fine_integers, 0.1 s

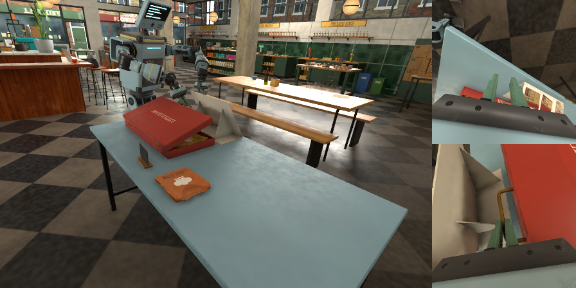R 646 -330 181, 66 -9 -74, -38 -89 -23, 8. L 540 43 151, 7 -34 -94, 100 1 7, 26. Base. Camera 1525 -1623 588, -40 82 -41, 89 45 4
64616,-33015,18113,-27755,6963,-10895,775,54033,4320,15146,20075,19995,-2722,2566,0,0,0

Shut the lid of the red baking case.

64903,-32027,18106,-27697,6698,-10977,498,54018,4401,15162,20069,19988,-2727,2566,-9,4,-1
